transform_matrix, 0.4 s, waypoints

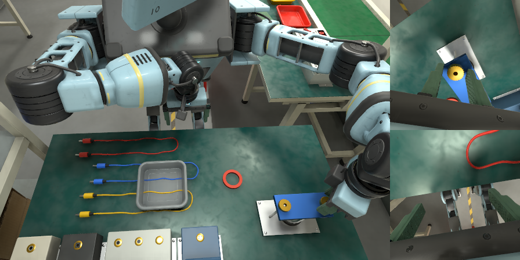R 305 33 48, 0 1 -100, 0 -100 -1, 110. L 627 322 135, 0 -1 -100, 70 -71 1, 39. Base. Camera 739 -3 644, -55 8 -83, 11 99 2
right matrix: 1.000 -0.002 -0.003 0.305 -0.002 -1.000 0.007 0.033 -0.003 -0.007 -1.000 0.048; gripper: 0.110
left matrix: 0.711 0.703 0.004 0.627 0.703 -0.711 -0.009 0.322 -0.003 0.009 -1.000 0.135; gripper: 0.039
base: 0.000 0.000 0.000

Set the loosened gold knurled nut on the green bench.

right matrix: 1.000 -0.002 -0.003 0.305 -0.002 -1.000 0.007 0.033 -0.003 -0.007 -1.000 0.047
left matrix: 1.000 -0.026 0.005 0.627 -0.026 -1.000 -0.008 0.322 0.005 0.008 -1.000 0.135
